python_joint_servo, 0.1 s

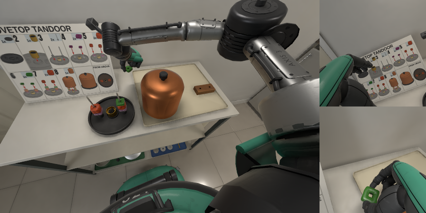R joints 109 23 -104 91 57 -86 133, 619 -57 124, 28 21 -94, 59 -80 0, 16, tips 15 26 124, 15 68 125, 7 45 63, -10 41 56, -22 41 51. L joints 105 104 -53 139 96 -65 45, 396 271 365, 34 -25 -91, -94 0 -35, 96, tips 15 12 123, 21 -106 124, 4 -106 125, -13 -107 122, -28 -104 102. Torso joints 207. Base. Camera 147 -28 444, 53 -24 -81, -34 -94 6
right.servo_j([1.897, 0.397, -1.813, 1.595, 0.988, -1.496, 2.322])
right.gripper.move(0.016)
right.move_thumb(0.015, 0.026, 0.124)
right.move_index(0.015, 0.068, 0.125)
right.move_middle(0.007, 0.045, 0.063)
right.move_ring(-0.010, 0.041, 0.056)
right.move_little(-0.022, 0.041, 0.051)
left.servo_j([1.837, 1.811, -0.916, 2.423, 1.678, -1.137, 0.784])
left.gripper.move(0.096)
left.move_thumb(0.015, 0.012, 0.123)
left.move_index(0.021, -0.106, 0.124)
left.move_middle(0.004, -0.106, 0.125)
left.move_ring(-0.013, -0.107, 0.122)
left.move_little(-0.028, -0.104, 0.102)
torso.move(0.207)
base.move(0.000, 0.000, 0.000)

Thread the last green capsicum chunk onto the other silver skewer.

right.servo_j([1.913, 0.410, -1.785, 1.702, 0.980, -1.466, 2.257])
right.gripper.move(0.001)
right.move_thumb(0.016, 0.037, 0.122)
right.move_index(0.016, 0.056, 0.122)
right.move_ring(-0.010, 0.043, 0.055)
right.move_little(-0.021, 0.041, 0.051)
left.servo_j([1.837, 1.811, -0.917, 2.423, 1.677, -1.136, 0.784])
